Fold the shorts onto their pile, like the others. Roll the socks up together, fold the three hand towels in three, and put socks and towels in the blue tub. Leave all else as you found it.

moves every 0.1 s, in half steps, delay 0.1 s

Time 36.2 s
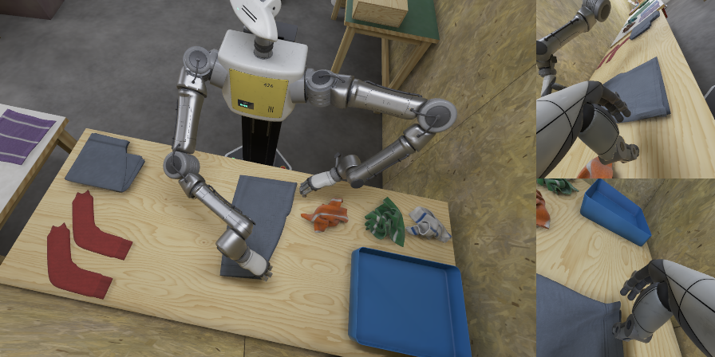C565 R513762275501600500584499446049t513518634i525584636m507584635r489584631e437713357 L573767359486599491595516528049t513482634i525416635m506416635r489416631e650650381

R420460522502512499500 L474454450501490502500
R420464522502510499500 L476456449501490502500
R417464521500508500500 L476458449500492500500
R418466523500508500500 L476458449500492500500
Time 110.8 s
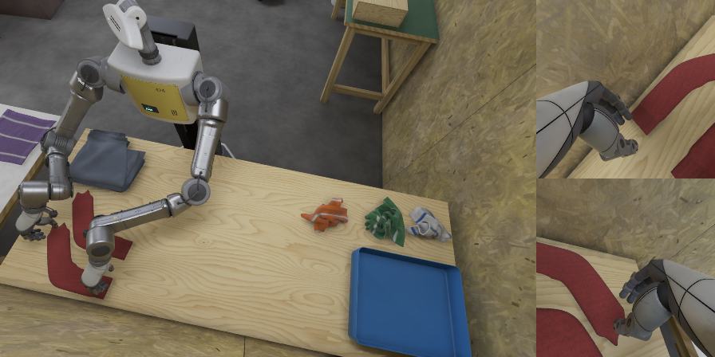C565 R304766304501600500427500432036t514525634i525577635m506577635r489577631e292751398 L369766263500600501547499588035t514475634i525424635m506423636r489423631e452729338

R493528499500526500500e516506488 L468528480
R493546499500522500500 L461544474
R493558499501518502500 L456556472
R496554500501514502500 L468554480
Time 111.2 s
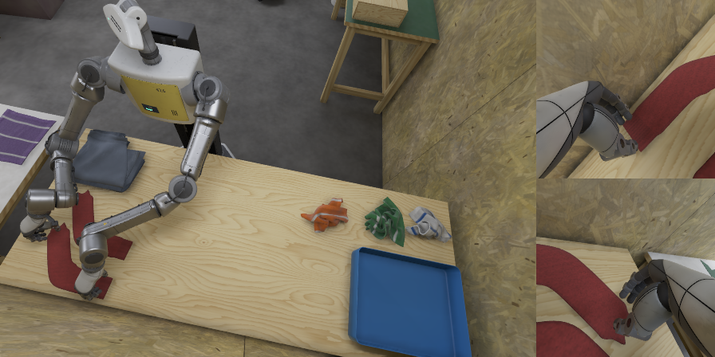C565 R302774303501600500415501447036t514525634i525577635m506577635r489577631e296753396 L361774257500600501547499588035t514475634i525424635m506423636r489423631e440726340

R500542500498510501500 L484542490
R503522501498506501500 L498522496
hold
L504498505
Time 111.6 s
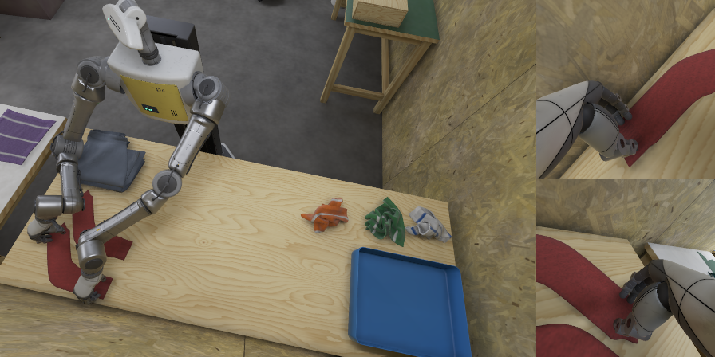C565 R301782303500600500412500453036t514525634i525577635m506577635r489577631e299756397 L357782254500600500547500588035t514475634i525424635m506423636r489423631e427723344

hold
hold
hold
R504496503 L505496506
R504494503 L508494507
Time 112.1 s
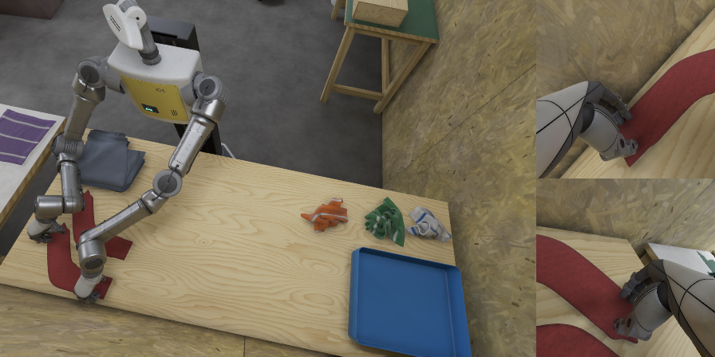C565 R301782303500600500412500453036t514525634i525577635m506577635r489577631e299756397 L357782254500600500547500588035t514475634i525424635m506423636r489423631e427723344

hold
R503496501
hold
hold
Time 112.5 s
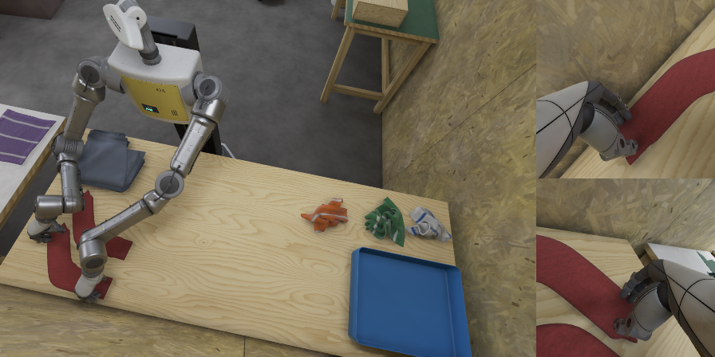C565 R301781303500600500412500453036t514525634i525577635m506577635r489577631e299756397 L358781255500600500547500588035t514475634i525424635m506423636r489423631e429724344

hold
R503500501 L504500505
R503504501 L504504505
R501506502 L504506505
R501504502 L504506505
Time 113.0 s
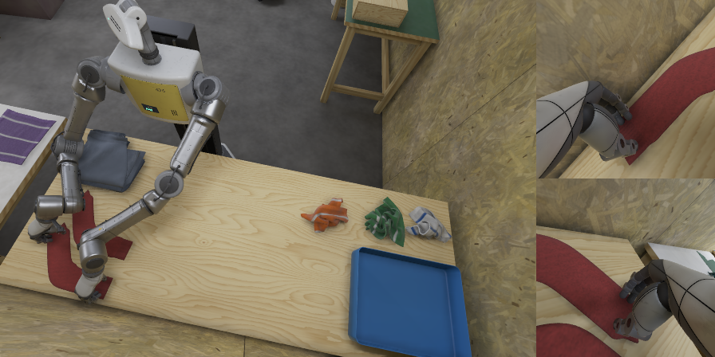C565 R301782303500600500412500453036t514525634i525577635m506577635r489577631e299756397 L358782255500600500547500588035t514475634i525424635m506423636r489423631e428724344

R504502503
R504502503
R503502501 L503498505
R501502502 L503502505
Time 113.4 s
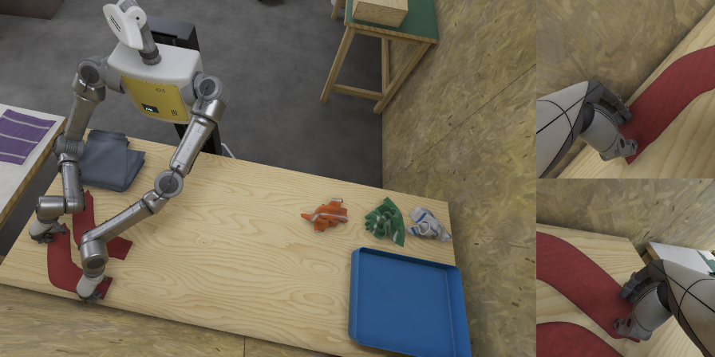C565 R301783303500600500412500453036t514525634i525577635m506577635r489577631e300757397 L358783255500600500547500588035t514475634i525424635m506423636r489423631e428724344

R501502502 L503502505
L504502505
R503502501 L504504505
Rm500500501 Li500499500
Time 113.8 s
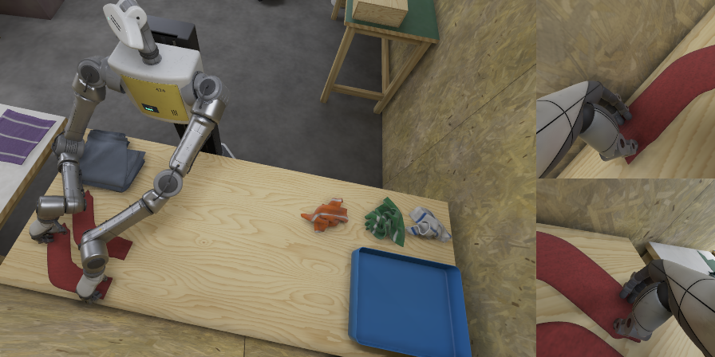C565 R301784303500600500412500453036t514525634i525577635m506577635r489577631e300757397 L358783255500600500547501588035t514475634i525424635m506423635r489423631e427724345

R501504502
Lt500501500
hold
Rt500500501 Lt500501499
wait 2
Lt500501500
Rt500499500i500500501 Li499500500m500501500r500501500
Rt501503499i500498500m500498500r500498500 Lt500491499i499505499m500503499r500505500
R503504501t501506500i500495500m500495500r500495500 Lt502476494i499514497m500507498r500506500
Ri500494500m500495500r500495500 Lt504462486i498522493m500512496
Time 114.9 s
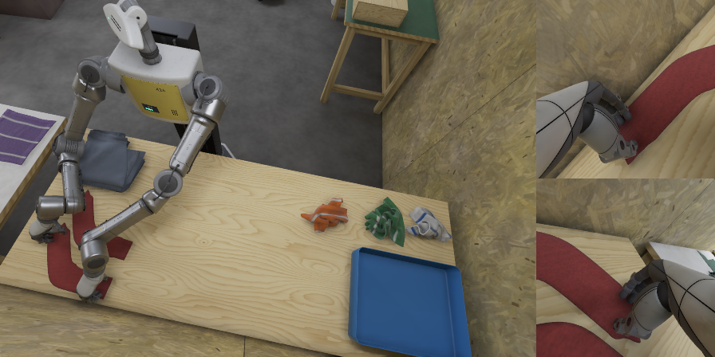C565 R301783303500600500412500453034t514526634i525576636m506576635r489576631e300757397 L358784255500600499547501588030t515472633i524426635m506425635r489426631e427724345

Rm500495500r500495500 Lt504463483i498522492m500513496r500504500
Rt501505500i500494500m500495500r500495500 L503500505t502476488i499516494m500511497r500505500
R501502502t501506500i500494500m500495500r500495500 L503500505t501478489i499517494m500508498r500505500
Rt501506500i500494500m500495500r500495500 L503502505t502478488i498518493m499509497r500505500
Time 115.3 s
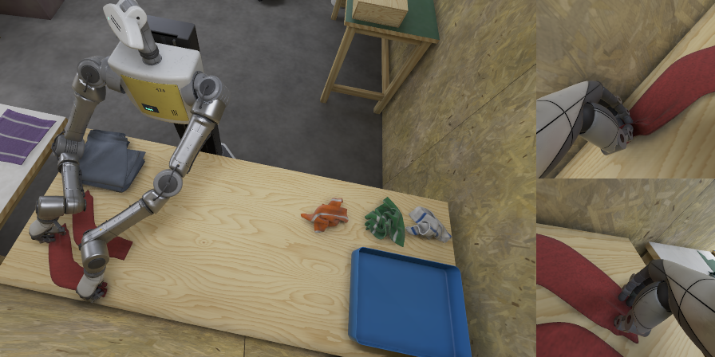C565 R301783303500600500412500453024t515530635i525570636m506570635r489570631e300757397 L358784255500600500547500588000t519451628i524436632m506435632r489431631e427725345

Rt501506500i500494500m500495500r500495500 L504504505t502476487i497520492m499511497r500505500
Rt501506500i500494500m500495500r500495500 Lt502475487r500504500
R503504501t501506500i500494500m500495500r500495500 Lt502475487i498521492m500510497r500503500
Rt501506500i500493500m500495500r500494500 Lt503474486i498522491m500511496r500503500
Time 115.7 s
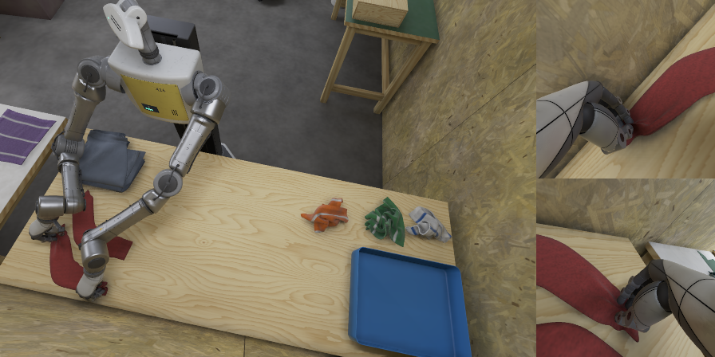C565 R301783303500600500412500453011t516536635i525563636m506564635r489564632e300757397 L357784255500600499547501588000t519451629i524437633m506437633r489437631e427725345

Rt501507499i500493499m500495500r500494500 L504504503t503473485i497523491m500512496
Rt501507499i500493499m500495500r500494500 Lt503473484m500512495r500503500
R501504502t501507500i500494499m500495500r500494500 L503502505t503473484m500510496r500503500
Rt500502500m500495500r500494500 Lt503473484i490518492r500504500
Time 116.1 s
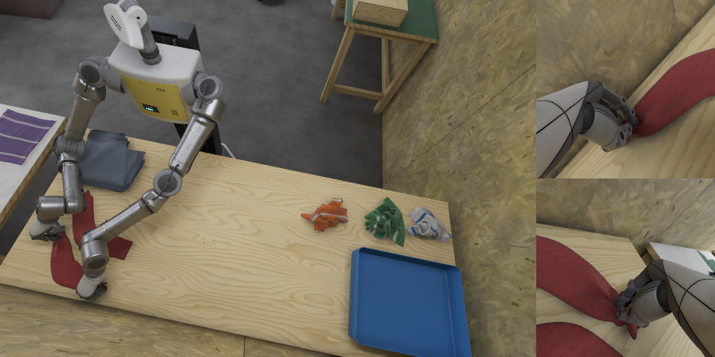C565 R301783303500600500412500453000t517542635i525556636m506558635r489557632e300757397 L357784255500600499547501588000t519448628i532442633m506441633r489440631e427724345

Rt500501499m500494500 L504504505t503473484m500511496
Rt502516495i497492497m500495498 Lt503473484i492521490
R503504501t504534486i495484493m499492495 Lt503473484i499528487
Rt507549474i492477487m499488492 L506506504t503473484r500501500
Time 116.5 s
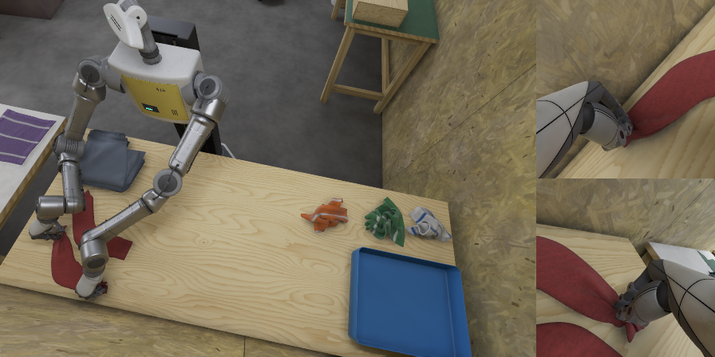C565 R301783303500600500412500453000t517542636i525552635m507554636r489551632e300757397 L357784255499600499547501588000t519447628i521436636m506443633r489444631e427724345

Rt507549471i493474486m499487492 Lt503473484m499510495
Rt507547472 Lt503473484i496529487r500501500
Rt506540474m501495497 L503504507t503473484r500501500
R501504502t505538475 Lt503473484
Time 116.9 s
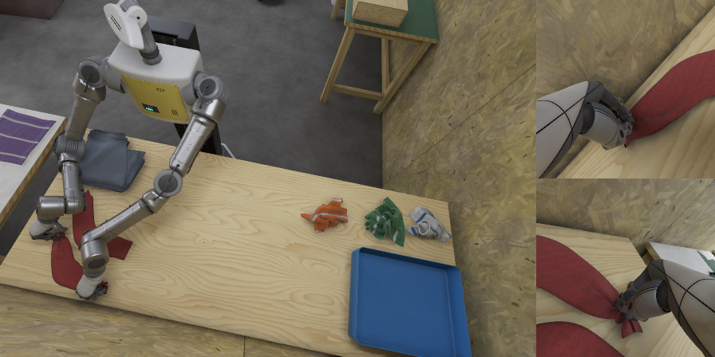C565 R302783303500600500412500453000t519552633i527556636m505543629r489550631e300757397 L358783255499600499547501588000t520446629i525437636m506443634r489445631e427724345

Rt505538475 Lt503472483i495529486m500512494r500501500
Rt505539475 Lt503472483r500501500
Rt505538475 Lt503472483i495530486m499512494
Rt505538475 Lt503472482r500501500
